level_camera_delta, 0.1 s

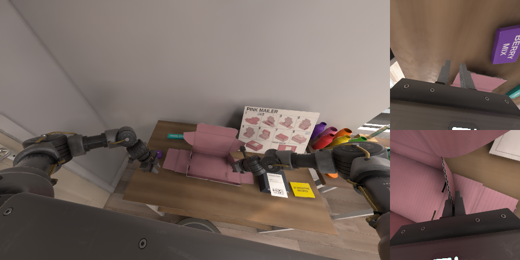R 232 749 357, -25 87 42, 91 6 41, 3. L -219 721 317, 23 97 -4, 15 0 99, 23. Base. Camera 768, 0 76 65, 100 0 0

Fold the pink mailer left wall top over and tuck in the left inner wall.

R500516497500498504498 L502526504500501499533 B500500500
